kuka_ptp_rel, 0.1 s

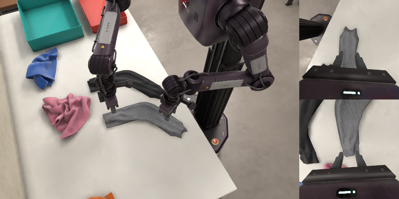R joints 79 -7 -104 52 -73 -1 156, 515 58 917, 0 0 -100, 11 99 0, 38. L joints -28 8 -10 131 10 -102 -58, 300 199 917, 0 0 -100, 87 50 0, 38. Torso joints 846. Base. Camera 597 692 1919, -21 -50 -84, -92 40 -2

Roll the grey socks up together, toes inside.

R: PTP_REL {A1 -0.36, A2 -0.19, A3 0.08, A4 -0.54, A5 0.10, A6 -0.22, A7 -0.34}
L: PTP_REL {A1 -0.04, A2 0.13, A3 -0.14, A4 -0.38, A5 0.58, A6 0.44, A7 -0.40}
SET_torso({t1 7.4})
